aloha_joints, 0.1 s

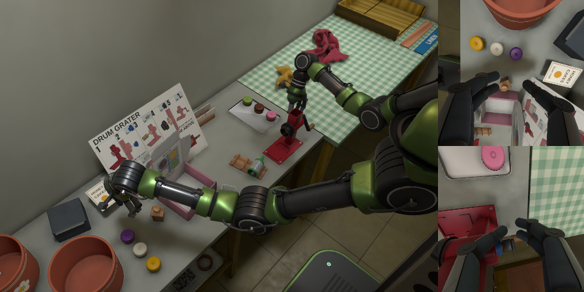R joints 10 26 71 29 -106 87, 595 -284 128, -10 -18 -98, 2 -98 18, 13, tips 0 -14 144, 12 15 146, -12 16 147. L joints 29 40 60 14 -62 157, 690 530 210, 0 0 -100, 99 15 0, 38, tips 0 28 146, 12 -27 146, -12 -27 147. Torso joints 716. Base. Camera 72 757 1232, 44 -46 -77, -72 -69 1
[0.506, 0.700, 1.040, 0.250, -1.085, 2.749, 0.30, 0.000, 0.028, 0.146, 0.012, -0.027, 0.146, -0.012, -0.027, 0.147, 0.171, 0.453, 1.238, 0.511, -1.845, 1.525, 0.10, 0.000, -0.014, 0.144, 0.012, 0.015, 0.146, -0.012, 0.016, 0.147, 0.716, 0.000, 0.000, 0.000]

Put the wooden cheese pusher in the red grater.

[0.506, 0.700, 1.040, 0.250, -1.085, 2.749, 0.30, 0.000, 0.028, 0.145, 0.012, -0.027, 0.146, -0.012, -0.027, 0.146, 0.171, 0.453, 1.238, 0.511, -1.845, 1.525, 0.13, 0.000, -0.017, 0.145, 0.012, 0.017, 0.146, -0.012, 0.017, 0.147, 0.716, 0.000, 0.000, 0.000]
